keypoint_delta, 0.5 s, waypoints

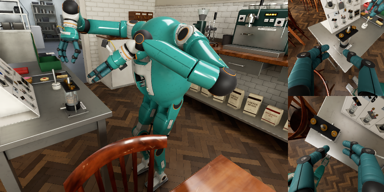R -361 193 798, -8 95 -29, -93 3 36, 33, tips 0 -26 146, 12 25 147, -12 25 147. L -189 213 628, -79 60 11, 12 -1 99, 34, tips 0 26 146, 12 -25 147, -12 -25 147. Base. Camera 1268, 1 43 90, 100 -3 0

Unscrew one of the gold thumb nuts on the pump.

R487511419522513565517509577t500500500i500500500m500500500 L500500500500500496501500505t500500500i500500500m500500500 B500500500
